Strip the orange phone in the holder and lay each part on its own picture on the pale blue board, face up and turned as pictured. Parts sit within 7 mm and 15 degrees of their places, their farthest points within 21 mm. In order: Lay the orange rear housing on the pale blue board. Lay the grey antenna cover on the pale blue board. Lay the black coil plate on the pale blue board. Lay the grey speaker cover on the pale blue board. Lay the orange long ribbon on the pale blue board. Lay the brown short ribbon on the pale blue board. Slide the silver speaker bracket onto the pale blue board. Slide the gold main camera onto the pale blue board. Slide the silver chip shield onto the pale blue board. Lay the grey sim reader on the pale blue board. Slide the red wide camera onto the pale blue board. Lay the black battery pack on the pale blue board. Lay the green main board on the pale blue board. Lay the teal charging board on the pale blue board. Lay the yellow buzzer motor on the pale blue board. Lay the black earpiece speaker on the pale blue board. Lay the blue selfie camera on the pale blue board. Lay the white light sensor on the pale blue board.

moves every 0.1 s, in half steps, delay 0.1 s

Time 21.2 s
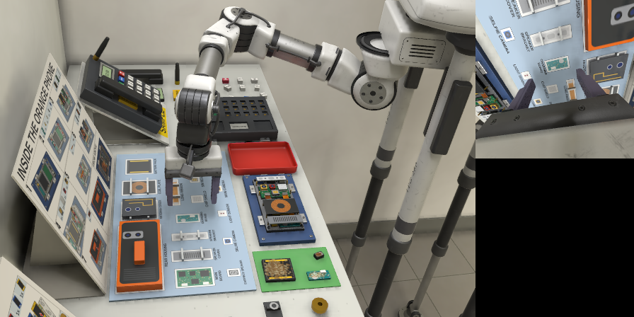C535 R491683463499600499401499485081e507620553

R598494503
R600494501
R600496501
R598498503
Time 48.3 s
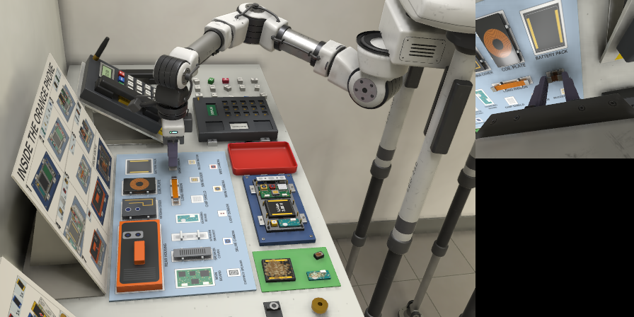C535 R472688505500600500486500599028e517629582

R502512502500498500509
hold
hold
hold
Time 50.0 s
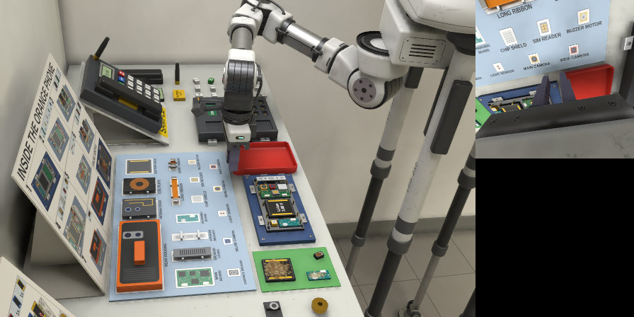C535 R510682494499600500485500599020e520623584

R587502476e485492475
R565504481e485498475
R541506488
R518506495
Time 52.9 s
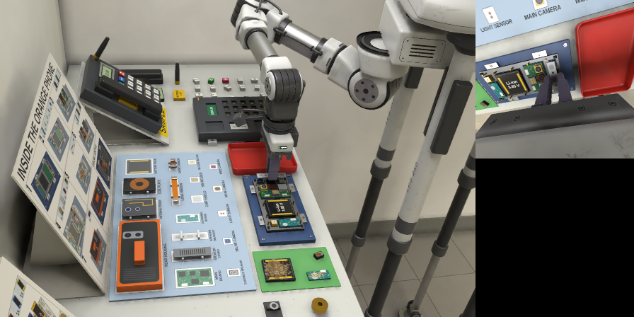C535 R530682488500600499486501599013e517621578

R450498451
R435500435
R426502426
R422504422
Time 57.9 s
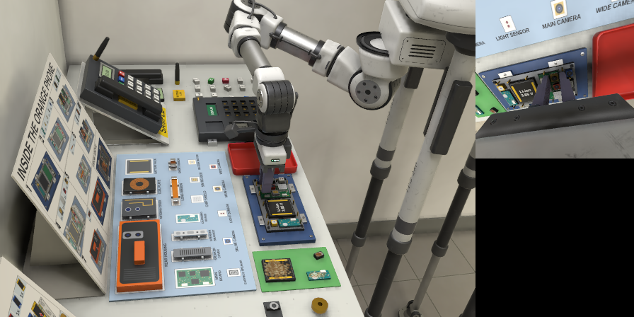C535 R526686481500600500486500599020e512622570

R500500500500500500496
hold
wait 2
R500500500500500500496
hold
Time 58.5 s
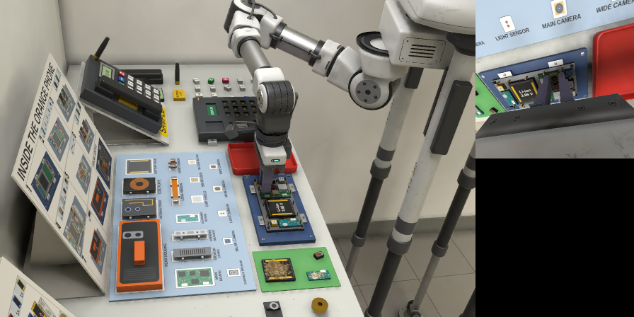C535 R527686481500600500486500599016e512622570

R500500500500500500496
hold
R500498500
R500488500
R498480500
R486480501
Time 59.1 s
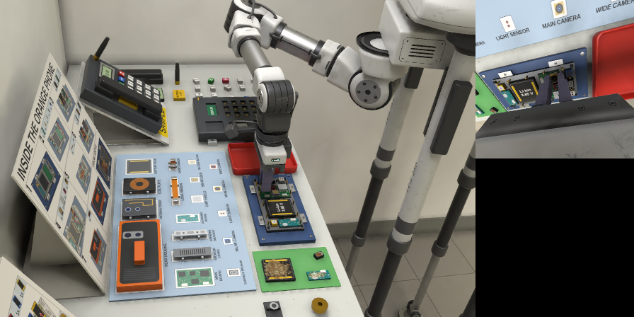C535 R526685481500600500486500599013e512621570

R472488505
R445500509
R421510512
R407518513
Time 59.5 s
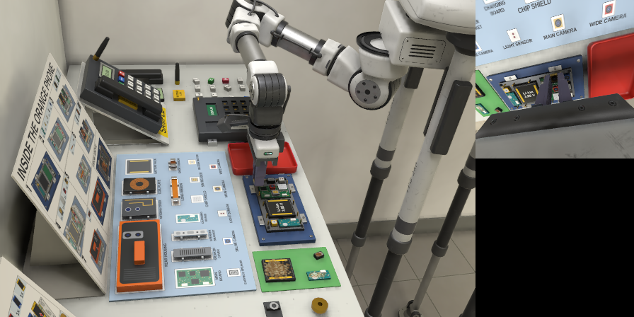C535 R518683482500600500486500599013e514622572

R411524514
R433526511
R458522506
R480514503
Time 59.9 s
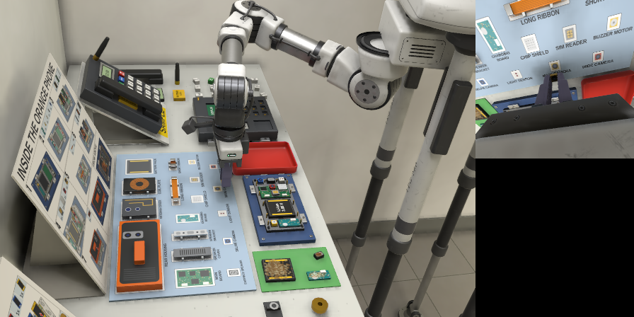C535 R502687485501600500486500599013e513626574

hold
hold
hold
R502506500
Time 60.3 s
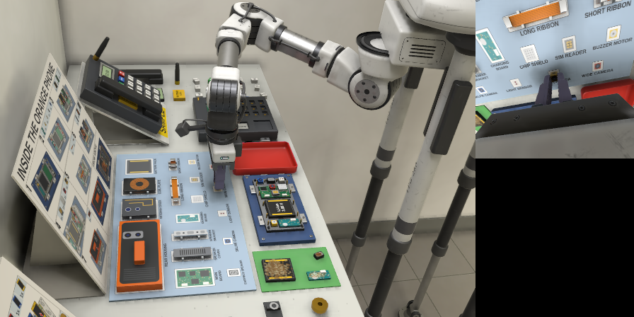C535 R500689485500600500485500599013e513626574

R502514500498500500511
hold
R500504500
hold
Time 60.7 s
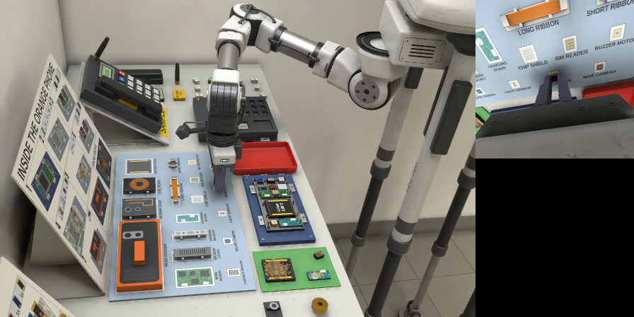C535 R501691485500600499486501599020e513627574

hold
R500490500
R502482500
R512478499e500496498
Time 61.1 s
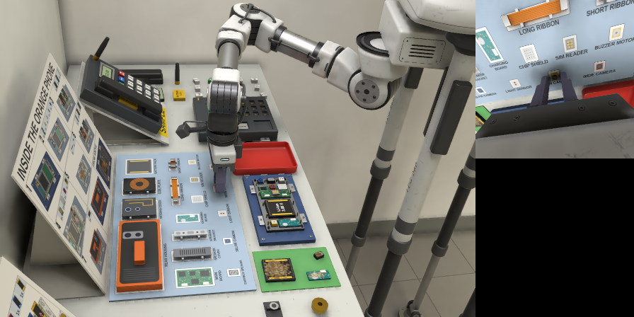C535 R501689485500600499485501599024e513627574

R528478497
R554478495
R578478494
R594480493
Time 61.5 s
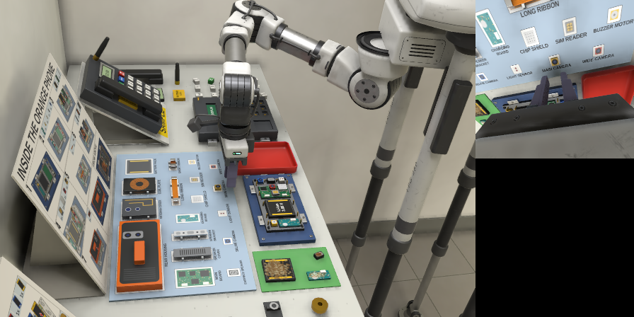C535 R511684484500600499486501599024e514623574

R603484491
R599492491
R588498492
R566506495e491498478
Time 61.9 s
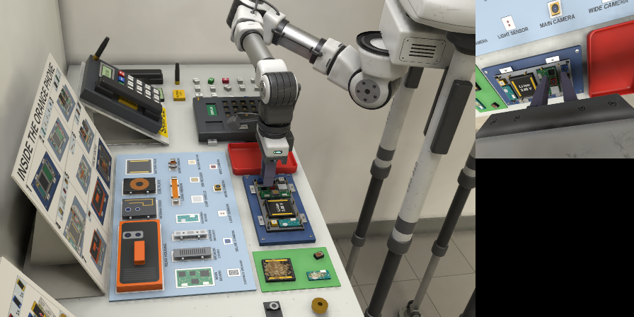C535 R529682482499600499486501599024e514620572

R542510498
R518508499
hold
hold
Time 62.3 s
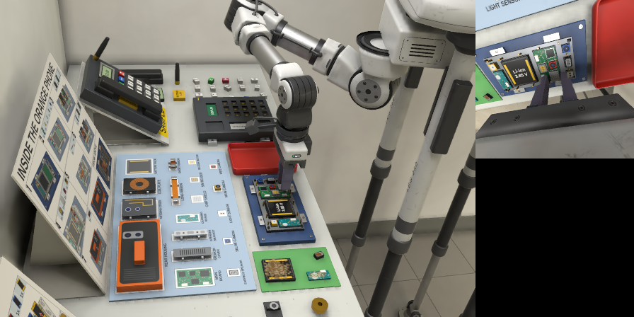C535 R537683482500600499486501599024e513619569

R500506500502500500500
R500512500
R500512498
R500508500
R500504500
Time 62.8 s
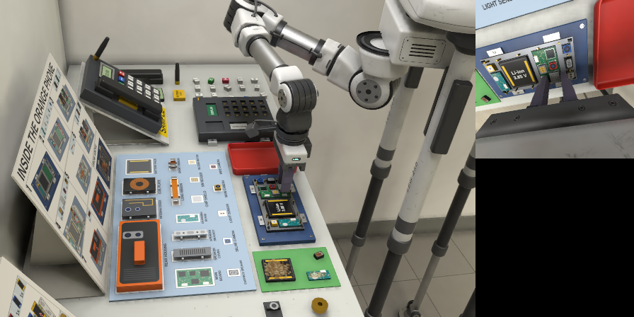C535 R537685481500600500486500599024e512620568

hold
hold
R500500500500500500496
hold
hold
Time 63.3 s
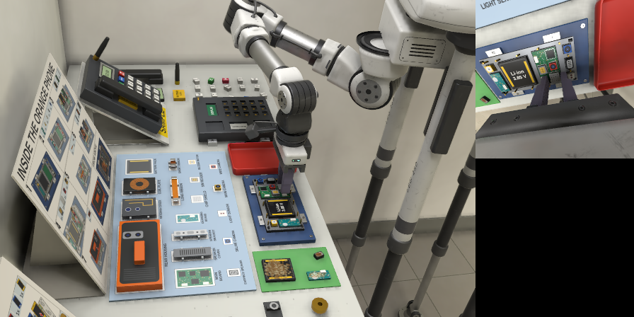C535 R537686481500600500486500599024e512620568

hold
R500500500500500500496
hold
R500500500500500500496
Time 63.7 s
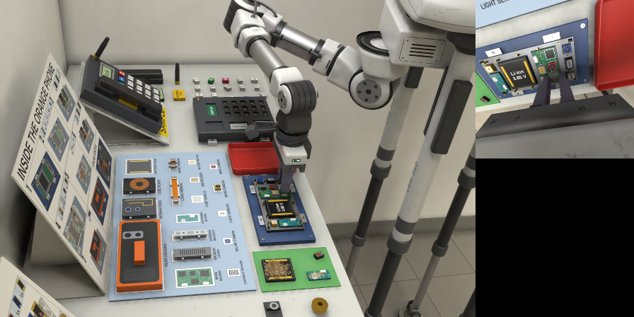C535 R537686481500600500486500599017e512620568

hold
R500498500
R500488500
R498480500
R488482499
R472488497
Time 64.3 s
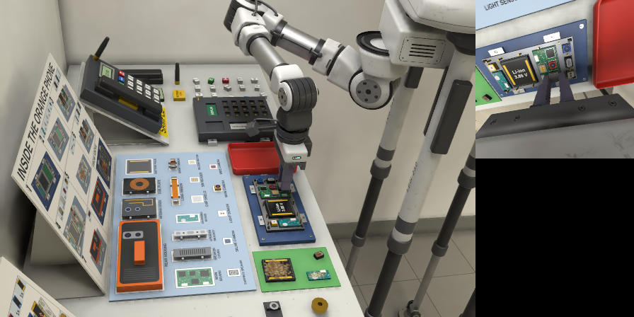C535 R537683481500600500486500599017e512619568

R446496491
R422500488
R405506485
R397510485
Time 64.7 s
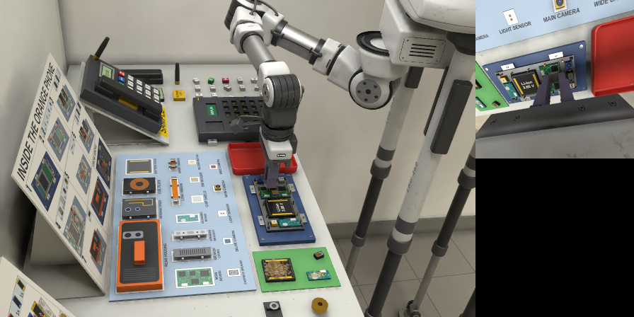C535 R524682480500600500486500599017e512620569

R393512485
R393514485e489520483
R399518485e487524481
R411518486e487522477
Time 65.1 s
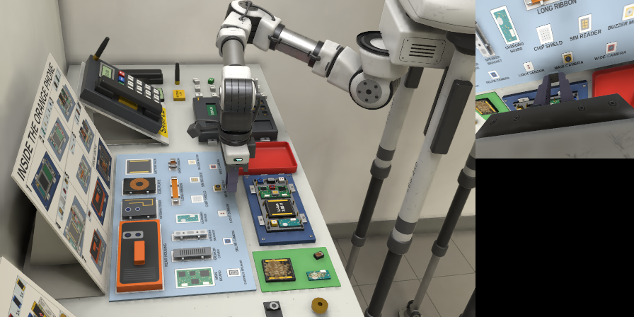C535 R504684477501600500486500599017e511623567

R434518489
R460516492
R482508497
R494502500
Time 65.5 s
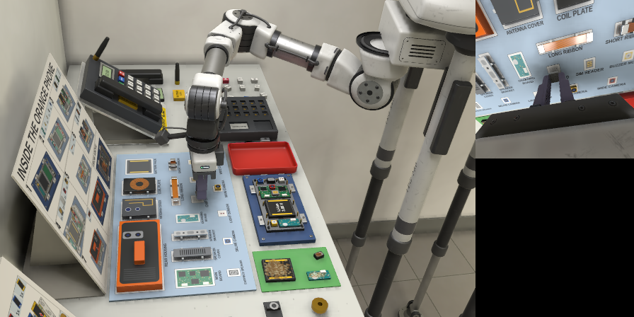C535 R489689475500600500486500599017e508627563

hold
hold
R500508500
R502516500500498500510
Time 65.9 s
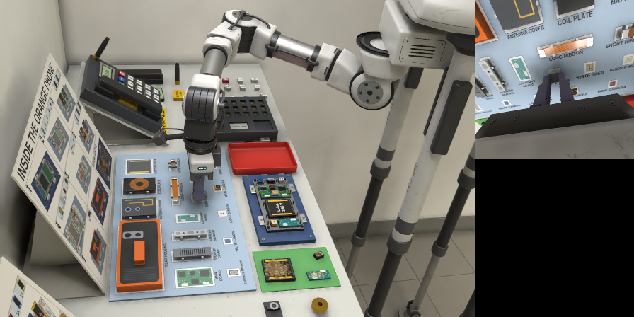C535 R489689475500600500486500599017e508627563

R502512500500498500507
hold
hold
hold
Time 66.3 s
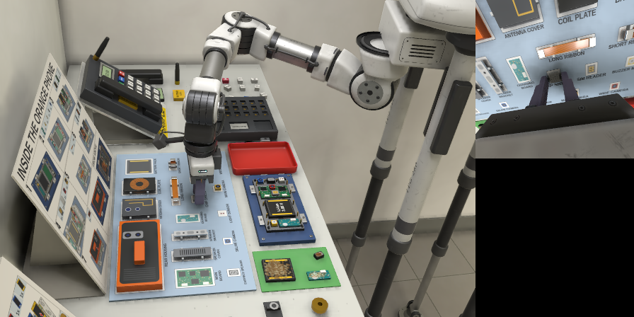C535 R489691475500600500485500599024e508628563

R500492500
R500482500
R504482500500494500500
R510488500500484500500
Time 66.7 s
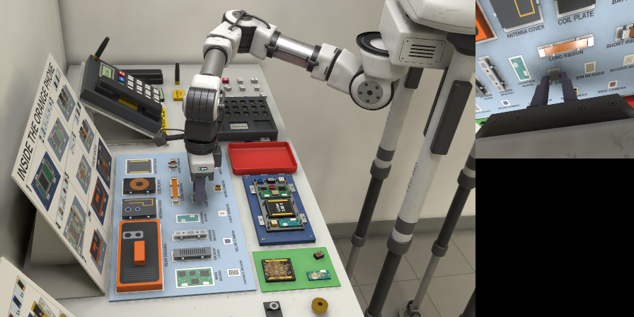C535 R489688475500600500484500599024e508627563

R520490501500474500500
R528490501500466500500
R536490502500462500500
R540490502500460500500
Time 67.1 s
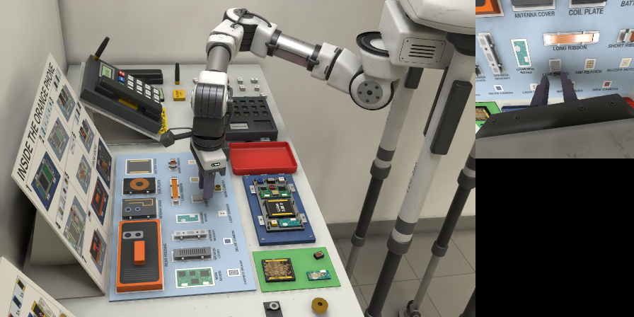C535 R494686475500600500464500593024e509626564

R540492502500460500500
R540494502500462498500
R540494500500462498500
R540494500500462500500
